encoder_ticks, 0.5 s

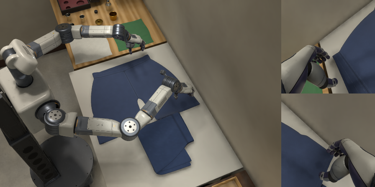R joints 77 41 -70 60 -119 61 -154, 748 -357 91, -1 0 -100, 99 -10 -1, 62, tips 15 8 124, 21 85 126, 4 86 125, -12 86 122, -27 88 109. L joints 79 18 -75 63 55 -65 35, 739 72 90, -1 0 -100, -98 21 1, 62, tips 15 -8 124, 21 -85 126, 4 -86 125, -12 -86 122, -27 -88 109. Torso joints 618. Base. Camera -3 -1012 1559, 32 45 -83, 80 -59 -1
2925,2518,1248,2735,692,2745,296,62,15,8,124,21,85,126,4,86,125,-12,86,122,-27,88,109,2945,2252,1199,2765,2675,1314,2441,62,15,-8,124,21,-85,126,4,-86,125,-12,-86,122,-27,-88,109,618,0,0,2048

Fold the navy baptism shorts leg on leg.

2930,2376,1264,2402,746,2633,112,62,15,8,124,21,85,126,4,85,125,-12,86,122,-27,88,109,2932,2104,1213,2484,2705,1425,2290,63,15,-8,124,21,-85,126,4,-86,125,-12,-86,122,-27,-88,109,618,0,0,2048
